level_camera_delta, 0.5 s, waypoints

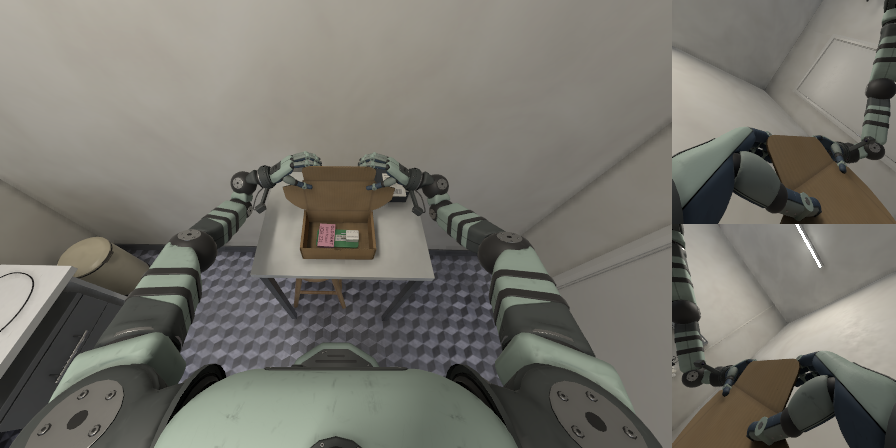R 84 449 461, -92 38 11, -37 -93 9, 69, tips 15 -1 105, 17 81 105, 3 80 105, -10 80 102. L -65 447 463, 92 38 8, -38 92 -8, 68, tips 15 1 105, 17 -80 105, 3 -79 106, -10 -80 102. Base. Head 0 56. Camera 686, 0 83 56, 100 0 0

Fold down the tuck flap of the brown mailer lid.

R499509488539510499499t496501499i501498501m500500500r500500500 L499508487539491499499t496500499i501500500m500501500r500500500 B500500500
